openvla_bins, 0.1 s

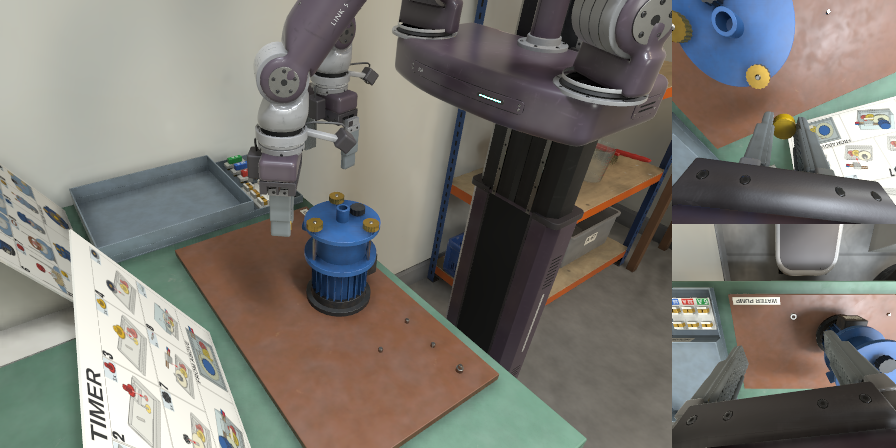R -15 -138 919, -3 82 57, 71 42 -56, 94. L -81 -4 731, -5 82 56, -4 56 -83, 27. Base. Camera 639, 3 -82 -57

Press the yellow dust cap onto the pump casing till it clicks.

128 128 128 128 128 128 255 142 116 132 130 117 119 1 128 128 128
